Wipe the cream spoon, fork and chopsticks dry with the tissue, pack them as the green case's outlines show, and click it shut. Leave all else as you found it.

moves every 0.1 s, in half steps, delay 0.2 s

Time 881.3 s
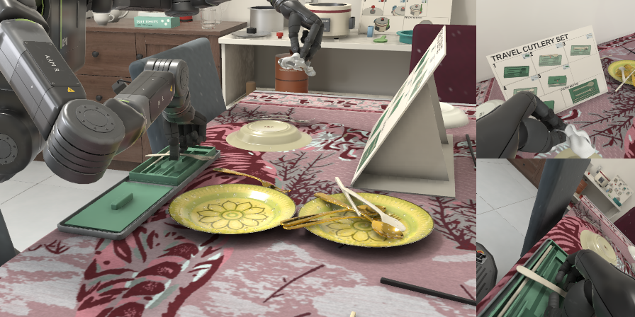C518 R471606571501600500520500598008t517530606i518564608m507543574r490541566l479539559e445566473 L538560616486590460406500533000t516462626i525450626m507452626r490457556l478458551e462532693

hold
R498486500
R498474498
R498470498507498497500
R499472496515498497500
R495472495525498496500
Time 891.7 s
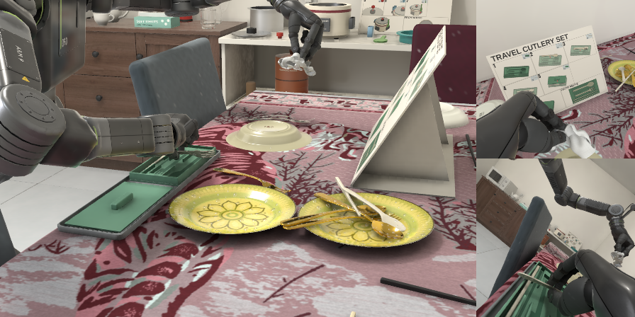C518 R469602570510581558512441580000t515541623i523553625m506555625r491540561l480540555e429557456 L538560616486590460406500533000t516462626i525450626m507452626r490457556l478458551e462532693

Rr499501498l500501498
R498492500
R498486500
R498480500r500501499l500501499
R498478500
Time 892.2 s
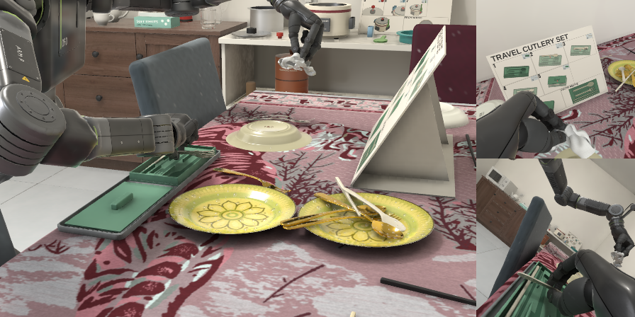C518 R469601570510581558513441580000t515541623i524553625m506555624r490541558l479541552e429556456 L538560616486590460406500533000t516462626i525450626m507452626r490457556l478458551e462532693

R498472500
R498468502t501510496r500501499
R498464502
R498464500
R500476500
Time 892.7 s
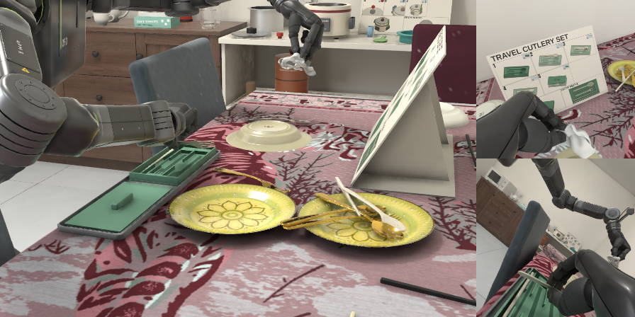C518 R469595570510581558512441580000t515541623i524553625m506555624r490542556l478541551e431551455 L538560616486590460406500533000t516462626i525450626m507452626r490457556l478458551e462532693

R498490500
hold
hold
hold
R516494503492486497500
R533492506483474495500e559480521
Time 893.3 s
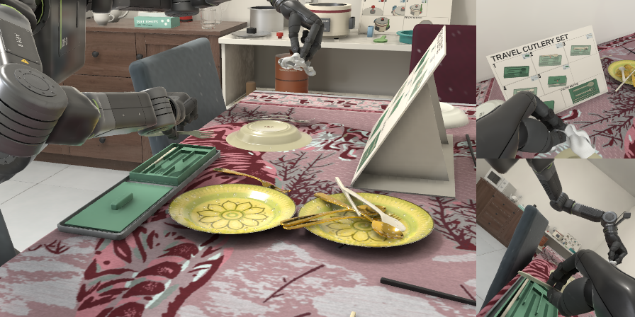C518 R469591569510581558512441580000t515541623i524553625m506555624r490542556l478541551e431549454 L538560616486590460406500533000t516462626i525450626m507452626r490457556l478458551e462532693

R542490505479470494500
R542490505477470494500
R540490505479468494500
R540490505479468494500
R540490505479470494500
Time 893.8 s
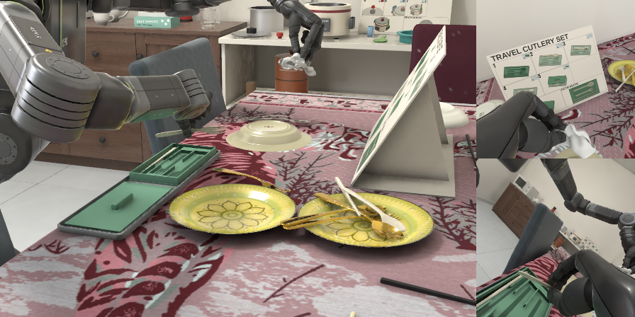C518 R478590570502589546491455589000t515541623i524553625m506555624r490542556l478541551e447545461 L538560616486591460406500533000t516462626i525450626m507452626r490457556l478458551e462532693

R540490505477470494500
R540490505477468494500e562474554
R540490505479468494500e559472555
R540490505479470494500
R538494505479470494500
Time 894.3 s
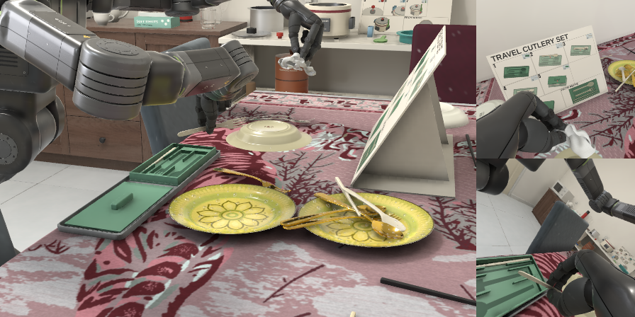C518 R488588571496596527463473589000t515541623i524553625m506554624r490542556l478541551e463540475 L538560616486591460406500533000t516462626i525450626m507452626r490457556l478458551e462532693

R538494505479468492500
R538496505479470492500
R538496503481470491500
R536498500484470487500
R537502498487468481500
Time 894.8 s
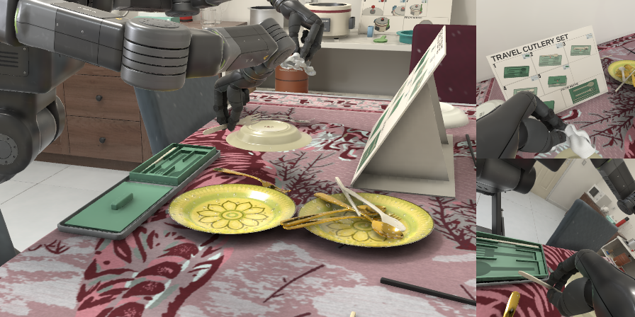C518 R499587571496600507438492578000t515541623i524553625m506554624r490542556l478541551e474535491 L538560616486590460406500533000t516462626i525450626m507452626r490457556l478458551e462532694

R535504498489468480500e519478544
R535506496489470480500
R536506494492470478500
R536508494492468478500
R536508494491468480500
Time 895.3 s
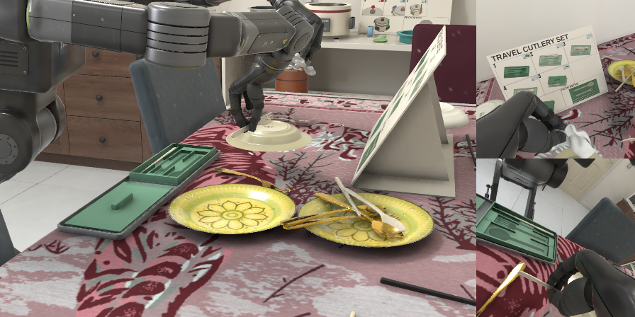C518 R510589571512599498419511558000t515541623i524553625m506554624r490542556l478541551e479530502 L538560616486590460406500533000t516462626i525450626m507452626r490457556l478458551e462532694

R537508496489468480500
R536508494490470478500
R536508494492470478500
R538510493491468480500
R538512493491468480500e506490525
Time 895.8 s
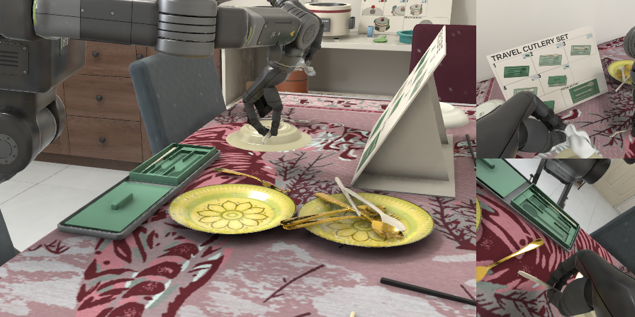C518 R520591570531595496410531531000t515541623i524553625m506554624r490542556l478541551e481528509 L538560616486590460406500533000t516462626i525450626m507452626r490457556l478458551e462532694

R536516492491470480500
R530520493491472480500
R521522496493476482500
R513528496496486489500
R507532497
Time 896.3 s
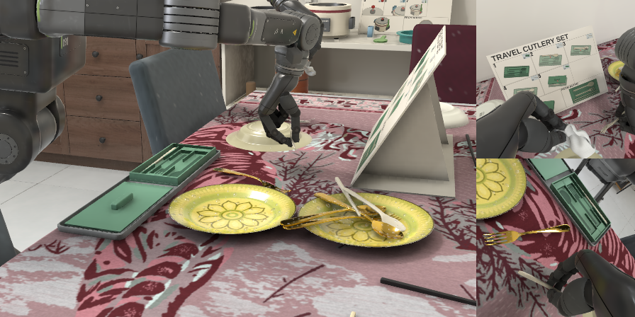C518 R530596568547588499412547503000t515541623i524553625m506554624r490542556l478541551e482528514 L538560616486590460406500533000t516462626i525450626m507452626r490457556l478458551e462532694

R501536496
R498534498
R498528500
R496518499
R498506500
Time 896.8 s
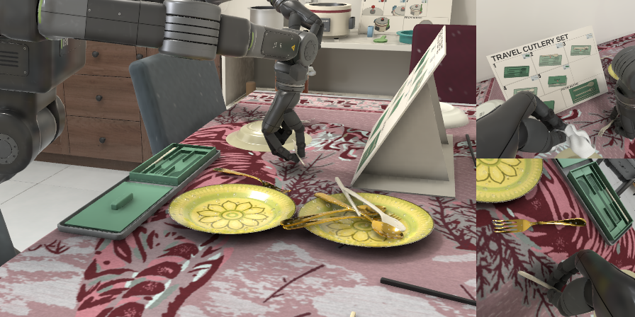C518 R532605568550587500413550499000t515541623i524553625m506554624r490542556l478541551e482533516 L538560616486590460406500533000t516462626i525450626m507452626r490457556l478458551e462532694

R498500498
hold
hold
hold
Rt500509497i499494498m499493496r499501499
R498498498
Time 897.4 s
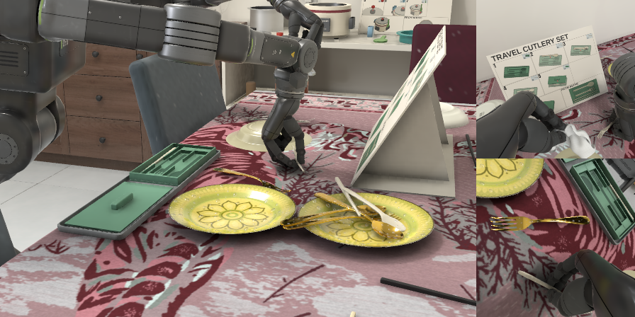C518 R532607568550586500414550499000t515541623i524553625m506554624r490542556l478541551e482534516 L538560616486590460406500533000t516462626i525450626m507452626r490457556l478458551e462532694

hold
hold
Rt500505499i499497499m500496499
R498496498t500501500i500501500m500500501
Rt500499500m500501500
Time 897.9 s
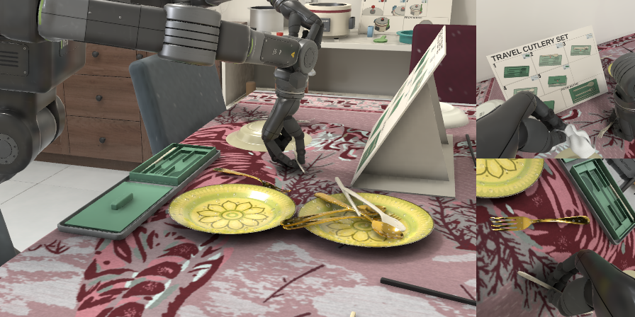C518 R532607568550586500414550499000t515540623i524553625m506554624r489543556l478542551e482534516 L538560616486590460406500533000t516462626i525450626m507452626r490457556l478458551e462532694

Rt500499499i500502500m500502499
Rt500498499i500502500m500502499
Rt500497500i500503500m500503500
Rt500490501i501512500m500510501r500499504l500499502
Ri501514500m500513501r500499503l501498505
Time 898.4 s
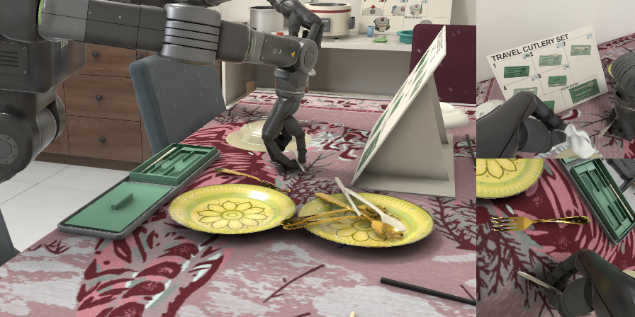C518 R532606568550586500414550499003t515538623i524556625m506557624r489543556l478542551e482534516 L538560616486590460406500533000t516462626i525450626m507452626r490457556l478458551e462532694

Rt500492501i500515500m500514501r500498507l500499504
Ri499512501m500512502r500499504
Ri499510501m500510502l500500502
Ri500509502m501509503r500500502
R496506499500498500500t500499500
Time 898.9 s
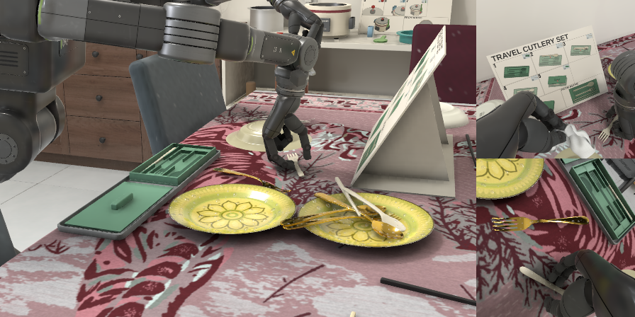C518 R533605568550586500414550500024t515528624i523567624m506567624r490541562l478540556e482533516 L538560616486590460406500533000t516462626i525450626m507452626r490457556l478458551e462532694

R494506499m501508503r500500502l501500502
R494504499i501507502r500500502
hold
R496504497i502506503r500500502l500500501
R496502497l500499501
Rm500506502
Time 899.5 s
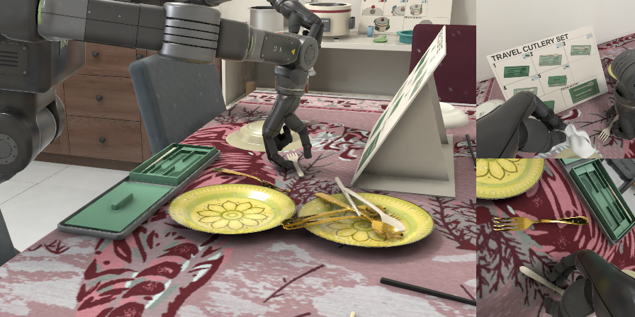C518 R532605568550586501414550499026t515527624i523568625m506568625r490541565l479540559e482533515 L538560616486590460406500533000t516462626i525450626m507452626r490457556l478458551e462532693

Rm500505502
R497504495m500504502
Rm500503502
R496504497i502506501
Ri501505500m500502501
Ri501505500m500502501
R496502497m500501501
R494492497i501504500
R494478497m500501500e501482496
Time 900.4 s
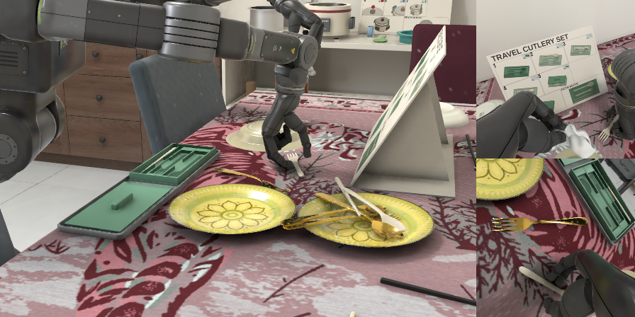C518 R532605568550587501413550499027t515527624i524569626m506569626r490540566l478539560e482533515 L538560616486590460406500533000t516462626i525450626m507452626r490457556l478458551e462532693

R494456497i500500501m500499499
R496442497i499496499m500497498
R499440496502502500500i499495499
R499448494504506503500i499496499
R496456489507516505500m500499500
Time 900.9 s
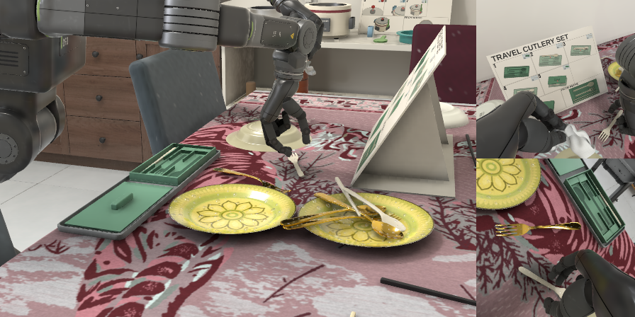C518 R532594568550586501414550499026t515527624i524568625m506568625r490540566l478539560e482527513 L538560616486590460406501533000t516462626i525450626m507452626r490457556l478458551e462532694

R493466482511528506500
R488472474515534507500
R486478467517534507500e489494449
R482484464517532507500
R482488464515534507500
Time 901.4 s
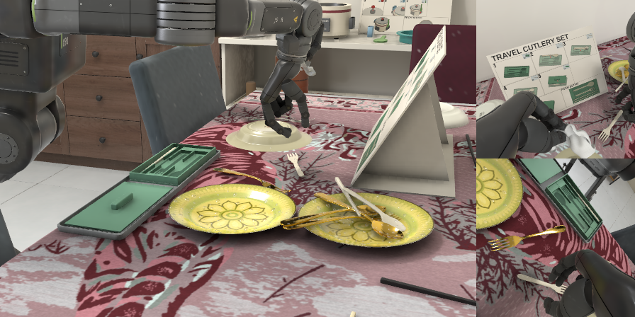C518 R530586563545589499414544524025t515527624i524567625m506567625r490540566l478539560e480524504 L538560616486590460406500533000t516462626i525450626m507452626r490457556l478458551e462532694

R482492466515534509500
R483492469517532509500
R485492469517532507500
R485492469515534507500
R485492471515534507500
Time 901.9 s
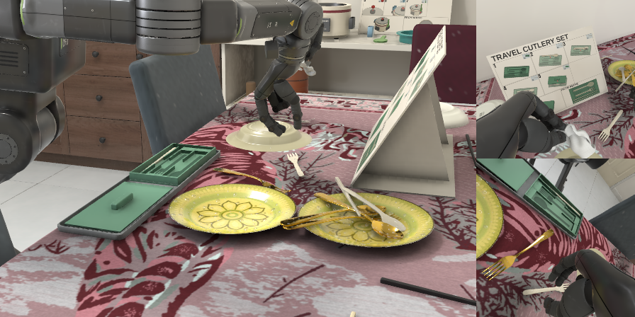C518 R525584554539592499423533555025t515527624i524567625m506567625r490540566l478539560e474526489 L538560616486590460406500533000t516462626i525450626m507452626r490457556l478458551e462532694

R485492471515534507500e472504452
R485492469517532507500e472504454 L498498500
R485492469517532509500
R483492469515534509500
R483494471515534507500
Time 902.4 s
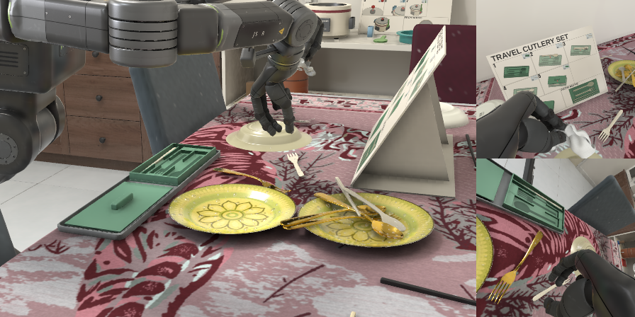C518 R522582546532595501442518580025t515527624i524567625m506567625r490540566l478539560e467528477 L538560616486590460406500533000t516462626i525450626m507452626r490457556l478458551e462532694

R485492469515532507500
R485492469517532507500
R485492469517534507500
R485492471515534507500
R483494471515532507500e458498464
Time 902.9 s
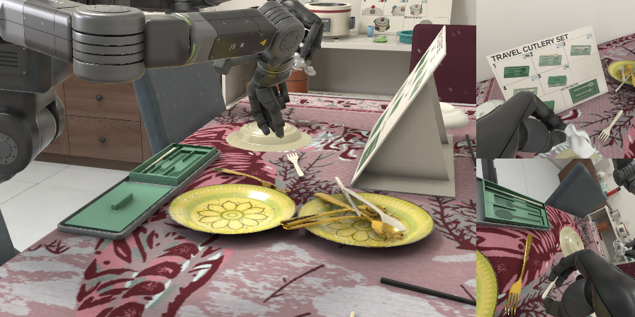C518 R518581539527596506469503595025t515527624i524567625m506567625r490540566l478539560e456530465 L538560616486590460406500533000t516462626i525450626m507452626r490457556l478458551e462532694

R483494471515532507500
R485492471515532507500
R485492469517534509500
R485492469517534509500
R483494471515534507500
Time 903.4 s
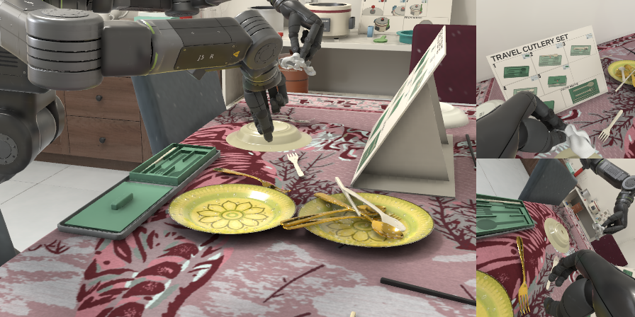C518 R514579531523597512499488599025t515527624i524567625m506567625r490540566l478539560e444530456 L538560616486590460406500533000t516462626i525450626m507452626r490457556l478458551e462532694

R483492471515532507500
R483492471515532507500
R485492471515532507500
R483494471515534507500
R483494471517534507500
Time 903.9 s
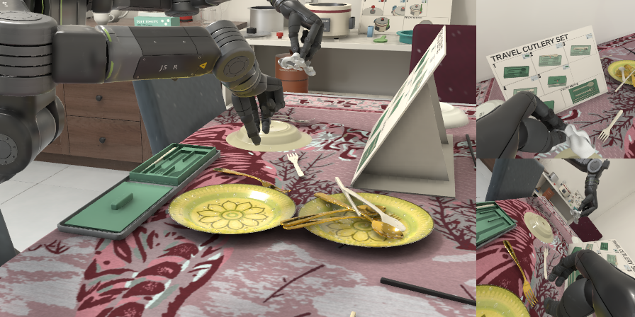C518 R510578523521596519529475592025t515527624i524567625m506567625r490540566l478539560e431530449 L538560616486591460406500533000t516462626i525450626m507452626r490457556l478458551e462532693

R483492471515532507500
R485492471515532509500
R485494473515532509500
R489496484509520504500
R495496495
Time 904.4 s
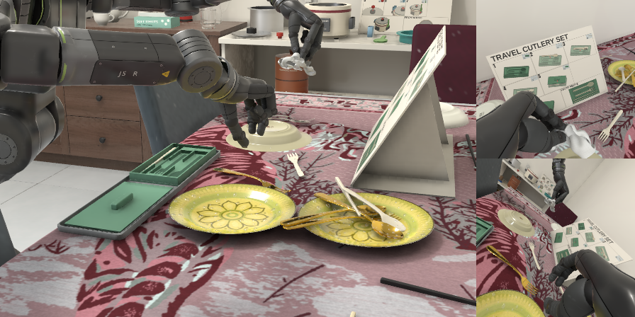C518 R506576516521594526557467575025t515527624i524567625m506567625r490540566l478539560e418527445 L538560616486591460406500533000t516462626i525450626m507452626r490457556l478458551e462532693

hold
hold
hold
hold
R498498502
hold
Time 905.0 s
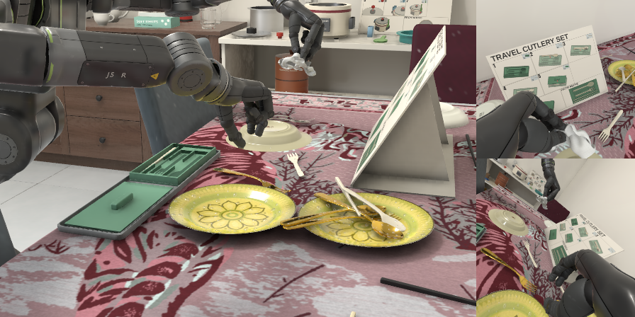C518 R506576515522594527559466573025t515527624i524567625m506567625r490540566l478539560e416527445 L538560616486591460406500533000t516462626i525450626m507452626r490457556l478458551e462532693

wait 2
Le500490502
Le499476504
Le499468504
Le499464504
Le499464504
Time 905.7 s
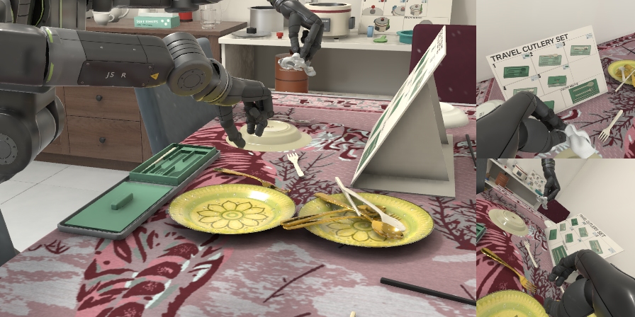C518 R506576515522594526559466573025t515527624i524567625m506567625r490540566l478539560e417527445 L538560616486591460406500533000t516462626i525450626m507452626r490457556l478458551e462528694

hold
hold
hold
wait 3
L495516460504492499500e518490481
L492534421508486499500
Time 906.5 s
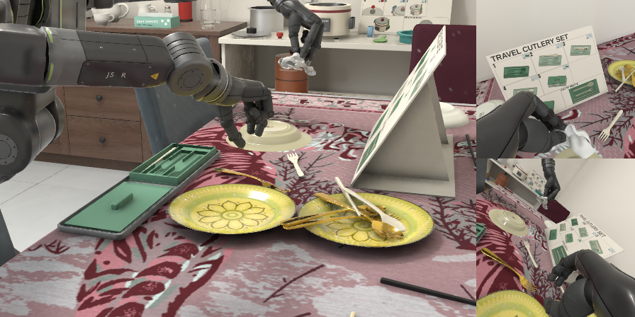C518 R506576515522594526559466573025t515527624i524567625m506567625r490540566l478539560e417527445 L538560616486591460406500533000t516462626i525450626m507452626r490457556l478458551e462524695

L490540399511484498500t500486495
L491542401513482498500t500487496
L490540399513482498500t500486495
R497496504 L491540401511482498500t500487496e552502416
L491540403511482498500e549504409
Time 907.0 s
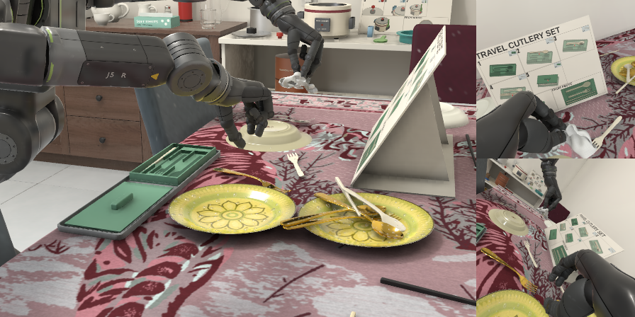C518 R506577515522594527560466573025t515527624i524567625m506567625r490540566l478539560e417527445 L537569595492594466402499520000t516462626i525451625m507453626r490457556l478458551e473523680

L491540403511482498500e544510400
L491540403511482498500t500485495i498507497m499505497e537514393
L491540403511482498500t500487496i498506498e531516386
L490540407513482498500e523518382
L489544413511482498500t500485495i497506498e513522384
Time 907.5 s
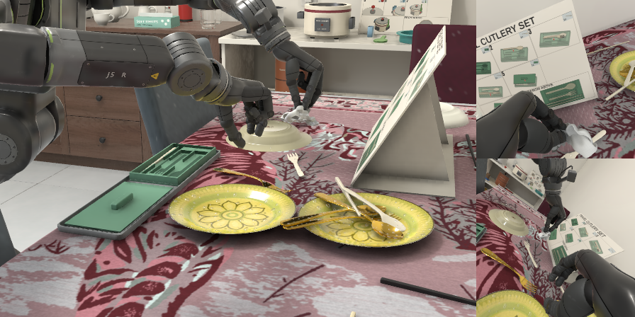C518 R506576515522594526559466573025t515527624i524567625m506567625r490540566l478539560e417527445 L535580569498597475400499504000t516462626i525451625m507453626r490457556l478458551e484526654

L492544432509486497500t500487496i498506498e503524405
L494550452507492497500t500485495i497507497e499528429
L496560477502496498500t500487496i498506498e498534457
L499560492m499505498
L500548500
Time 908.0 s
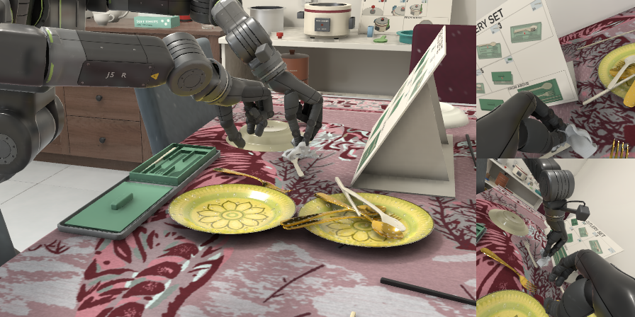C518 R506577515522594527559466573025t515527624i524567625m506567625r490540566l478539560e417527445 L533593551501599483400500493000t516462626i525450626m507453626r490457556l478458551e485533633

L498536502
L497526504
L497522504
L498512510
L497504518
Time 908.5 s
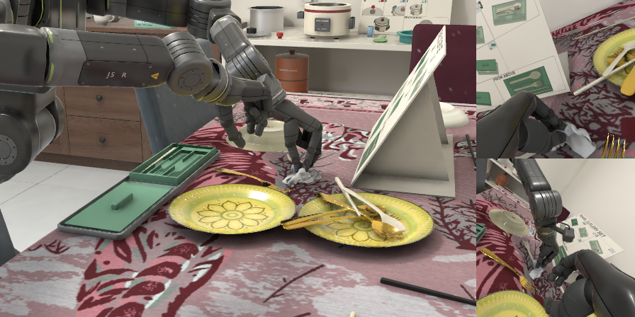C518 R506576515522594527559466573025t515527624i524567625m506567625r490540566l478539560e417527445 L533605551501598482400500492000t516462626i525451625m506453626r490457556l478458551e484539631

L495502526t500486496
L497502530t500484495i497507497m499505497
L499502530t500482494i497508497m499506497
L499502530t500481493m499507496e500494522
L497502530t501479492i496509496m499508496e500492522
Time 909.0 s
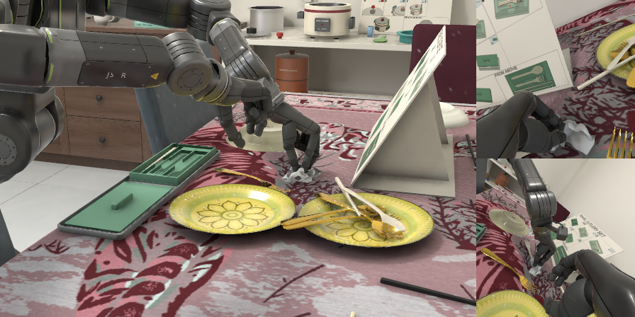C518 R506576515522594527559466573025t515527624i524567625m506567625r490540566l478539560e417527445 L533606555502598482400500492000t516462626i525451625m506453625r490457556l478458551e484539637

L496502532t501477491i496510496m499508495
L496502532
L497498530t501481493i497509496m502506497
L497498528t501483494i496508497m502504498
L497498528t501481493i496509496m502505497
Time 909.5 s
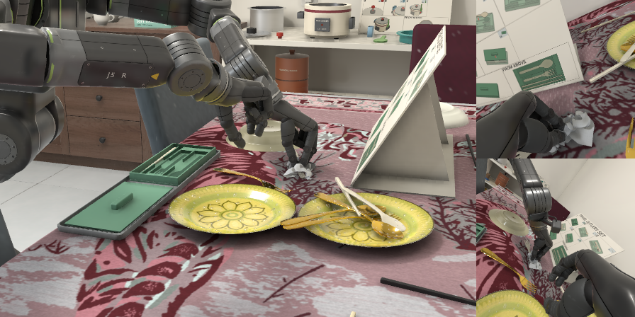C518 R506576515522594527559466573025t515527624i524567625m506567625r490540566l478539560e417527445 L533606562502598482400500492000t515460625i525451625m503455624r490457556l478458551e484538643

L495498528t500486496i497506498m500504498
L495496528t500489496m500503498
L497496528m500504498
L497496528
L497496528e498490520
